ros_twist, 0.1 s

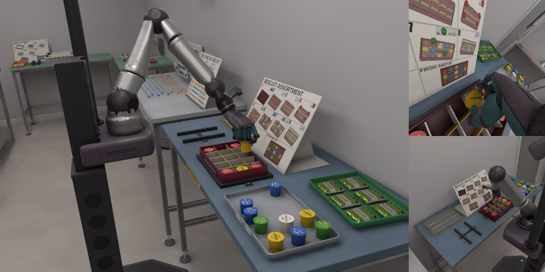R 474 -148 942, 4 0 -100, 48 -88 2, 22, tips 17 21 107, 17 71 108, 6 45 65, -10 41 58, -22 41 52. Base. Camera -21 -1389 1460, 25 91 -34, 95 -29 -7

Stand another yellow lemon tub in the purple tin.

twist: {linear: {x: -0.001, y: 0.006, z: -0.016}, angular: {x: 0.00, y: 0.00, z: 0.00}}
gripper: {position: 0.006}
thumb: {thumb_x: 0.000, thumb_y: 0.000, thumb_z: 0.000}
index: {index_x: 0.000, index_y: 0.000, index_z: 0.000}
middle: {middle_x: 0.000, middle_y: 0.000, middle_z: 0.000}
ring: {ring_x: 0.000, ring_y: 0.000, ring_z: 0.000}
little: {little_x: 0.000, little_y: 0.000, little_z: 0.000}
cmd_vel: {linear: {x: 0.000, y: 0.000}, angular: {z: 0.00}}
